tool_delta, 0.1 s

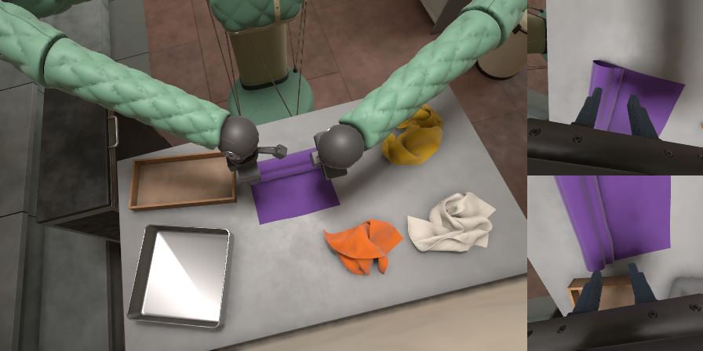R -105 722 279, 0 100 1, 22 1 -98, 38. L 88 727 311, -6 96 28, 21 29 -93, 39. Base. Camera 830, -9 93 35, 99 10 0

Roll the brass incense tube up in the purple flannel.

R498501496498500500500 L499500497497500500500 B500500500
